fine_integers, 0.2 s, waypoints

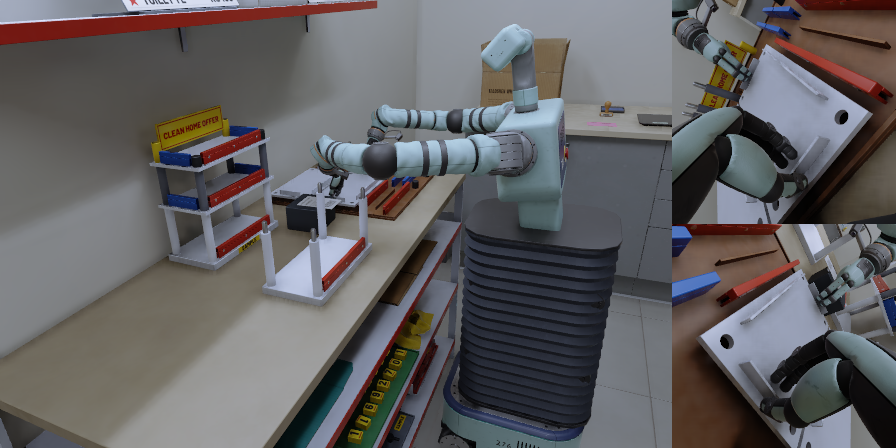R 602 -136 932, 24 0 -97, 0 100 0, 16, tips 13 25 104, 18 53 105, 4 54 105. L 603 141 933, 24 0 -97, 0 100 0, 16, tips 13 -25 105, 18 -53 105, 3 -54 106. Base. Camera -91 1512 1507, 41 -82 -40, -90 -43 -5
60209,-13633,93247,20,29004,70,1601,1280,2491,10420,1786,5331,10545,382,5371,10499,60315,14130,93281,40,28998,29,1596,1254,-2486,10465,1786,-5297,10505,321,-5386,10564,0,0,0

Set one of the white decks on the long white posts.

60131,-13619,92606,23,28994,68,1620,1279,2471,10423,1790,5350,10550,385,5390,10506,60285,14123,92619,41,28991,33,1568,1277,-2524,10489,1784,-5318,10511,322,-5394,10586,3,6,2
